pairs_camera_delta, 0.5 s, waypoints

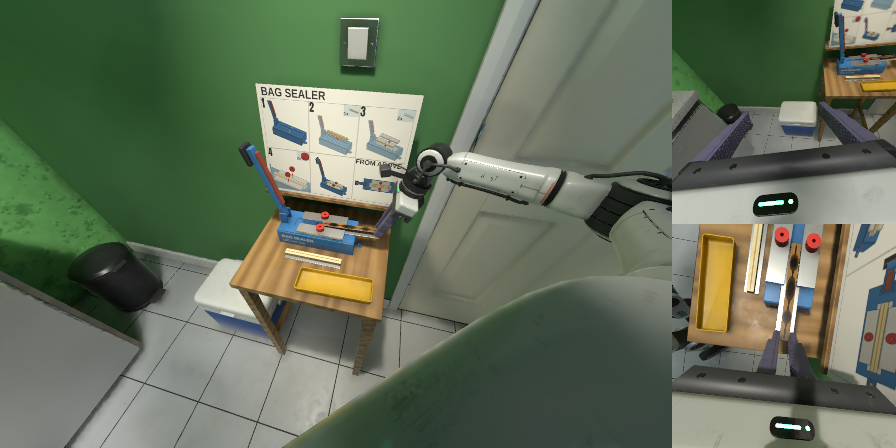R 131 17 672, -31 60 73, 23 -70 68, 17. L -523 168 173, -2 -23 97, 100 3 3, 128. Base. Head -28 46. Camera 581, 0 -70 -72

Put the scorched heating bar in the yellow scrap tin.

R: position x=+62 y=-5 z=-27 rotation rx=-1.8 ry=+4.6 rz=-4.5 grip=-17 | L: position x=+0 y=+0 z=+0 | base forward=+0 left=+0 turn_left=+0.0
